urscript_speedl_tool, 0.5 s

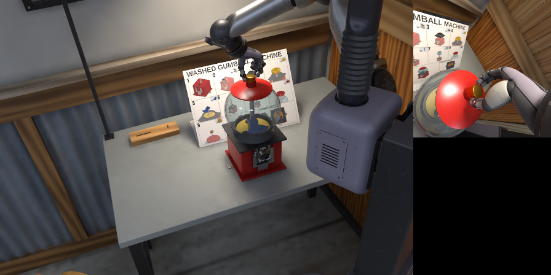R 74 603 1070, 0 100 0, 86 0 52, 34, tips 10 16 104, 21 60 105, 7 64 106, -8 35 48. Base. Camera 1715, -7 61 79, 99 11 0

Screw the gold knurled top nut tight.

speedl(in_tool([-0.068, 0.023, -0.087, 0.00, 0.00, 0.00]), a=5)
rq_move(48)
set_thumb([0.002, -0.015, 0.001])
set_index([-0.003, 0.017, 0.001])
set_middle([-0.001, 0.016, 0.001])
set_ring([0.000, -0.002, 0.009])
set_base([0.000, 0.000, 0.000])
